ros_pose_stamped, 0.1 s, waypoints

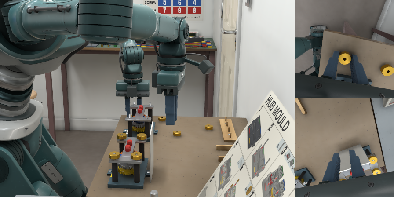R 370 -224 150, 0 0 -100, -29 -96 0, 21. L 294 204 14, 1 0 -100, 99 -15 1, 25. Base. Camera 248 -1188 485, 6 96 -28, 100 -7 -1
right_pose: {position: {x: 0.3699, y: -0.2238, z: 0.1504}, orientation: {x: 0.989, y: -0.149, z: 0.001, w: 0.002}}
right_gripper: {position: 0.0209}
left_pose: {position: {x: 0.2940, y: 0.2044, z: 0.0145}, orientation: {x: 0.759, y: 0.651, z: 0.001, w: 0.003}}
left_gripper: {position: 0.0248}
base: {forward: 0.0000, left: 0.0000, turn_left: 0.000}

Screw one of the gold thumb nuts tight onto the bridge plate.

left_pose: {position: {x: 0.2937, y: 0.2017, z: 0.0747}, orientation: {x: 0.760, y: 0.650, z: 0.001, w: 0.004}}
left_gripper: {position: 0.0000}
base: {forward: 0.0003, left: -0.0003, turn_left: 0.000}
